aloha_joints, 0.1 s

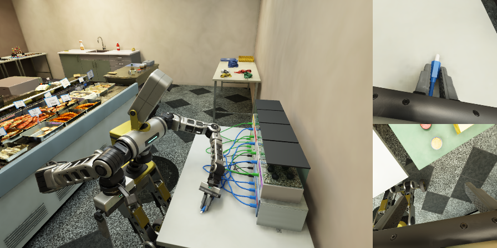R joints 165 70 -138 88 -70 115 -168, 350 -460 361, 0 0 -100, 0 -100 0, 110. L joints 74 31 -99 92 -73 40 -49, 430 -17 16, -5 -67 -74, -100 8 0, 16. Torso joints 379. Base. Camera 760 -751 911, -45 77 -45, 87 50 -2
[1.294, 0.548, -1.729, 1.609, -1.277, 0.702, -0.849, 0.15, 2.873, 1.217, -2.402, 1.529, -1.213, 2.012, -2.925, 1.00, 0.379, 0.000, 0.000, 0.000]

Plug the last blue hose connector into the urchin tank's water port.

[1.308, 0.551, -1.727, 1.618, -1.277, 0.711, -0.835, 0.00, 2.873, 1.217, -2.402, 1.529, -1.213, 2.012, -2.926, 1.00, 0.379, 0.000, 0.000, 0.000]
